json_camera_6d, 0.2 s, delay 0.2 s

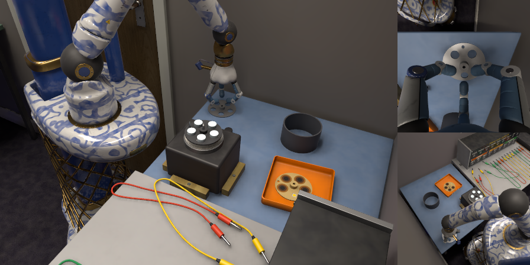R 82 -110 1227, 1 76 65, 85 -35 39, 30, tips 0 -24 132, 20 12 132, -20 12 132. Base. Camera 1516, -1 -76 -65
{"arm": {"position": [0.082, -0.110, 1.227], "rotation": [-0.521, -0.549, 0.654, 0.854, -0.347, 0.388], "gripper": 0.030, "thumb": [0.000, -0.024, 0.132], "index": [0.020, 0.012, 0.132], "middle": [-0.020, 0.012, 0.132]}, "base": [0.000, 0.000, 0.000]}

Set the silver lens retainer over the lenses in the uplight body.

{"arm": {"position": [0.082, -0.091, 1.244], "rotation": [-0.555, -0.534, 0.638, 0.832, -0.369, 0.415], "gripper": 0.031, "thumb": [0.000, -0.024, 0.132], "index": [0.020, 0.012, 0.133], "middle": [-0.020, 0.012, 0.132]}, "base": [0.000, 0.000, 0.000]}
